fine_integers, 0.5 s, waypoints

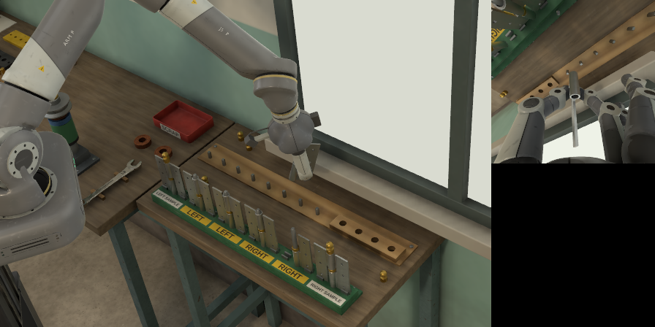R 643 76 149, 14 6 -99, 13 99 8, 0, tips 0 -13 176, 30 95 176, 0 9 178, -30 95 176. Camera 301 -1243 1365, 12 75 -65, 95 -28 -14
64324,7574,14898,1964,29920,1003,0,0,-1287,17577,3034,9461,17600,0,921,17830,-3034,9524,17555

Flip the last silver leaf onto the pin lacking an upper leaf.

61906,7061,18218,8830,32912,2575,33,0,-683,17354,3034,9473,17590,0,-101,17408,-3034,9587,17522
